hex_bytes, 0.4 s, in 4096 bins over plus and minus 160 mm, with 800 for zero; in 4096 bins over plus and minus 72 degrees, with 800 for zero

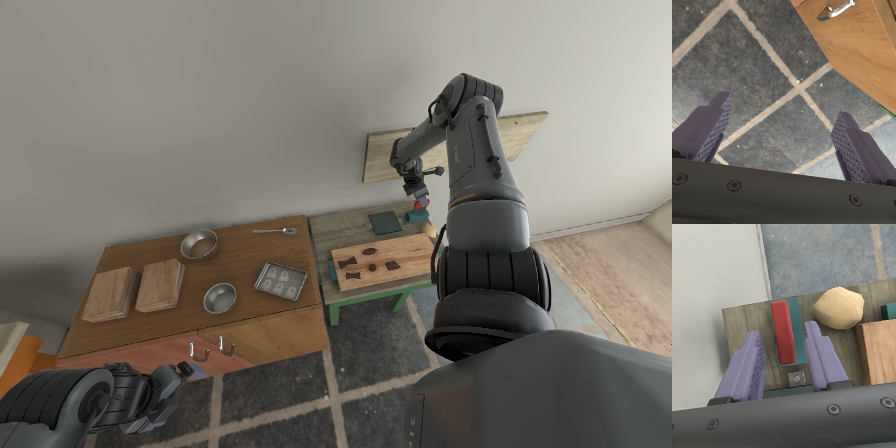R 344 704 661, 46 88 10, 22 0 -98, 39. L -348 652 19, -1 100 6, 60 -4 80, 94. Base. Head -72 53. Camera 828, 0 80 61, 100 0 0

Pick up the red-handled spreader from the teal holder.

7FE8038F6804803814971800800800800800800000800800800800800
